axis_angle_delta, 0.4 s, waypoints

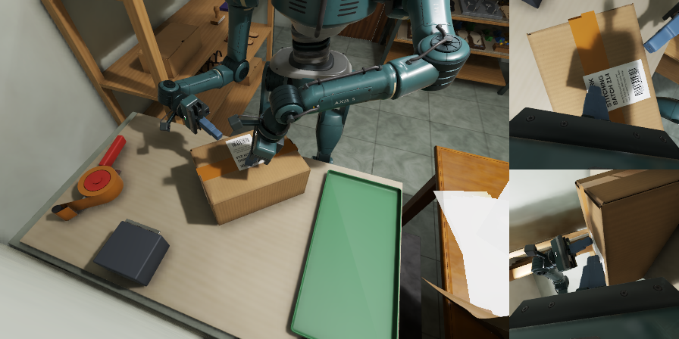R 408 -233 158, 49 85 -19, -14 -14 -98, 0. L 477 -123 152, 4 -38 -93, -100 -10 0, 0. Base. Camera 877 -22 682, -57 -13 -81, -20 98 -1

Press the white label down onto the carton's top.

right position: 1.4 -0.3 -2.1; rotation: -0.40 0.52 -0.76 0.1; gripper: 0.0
left position: 0.1 0.2 -0.3; rotation: 0.97 0.04 0.22 0.3; gripper: 0.1
base: 0.0 0.0 0.0
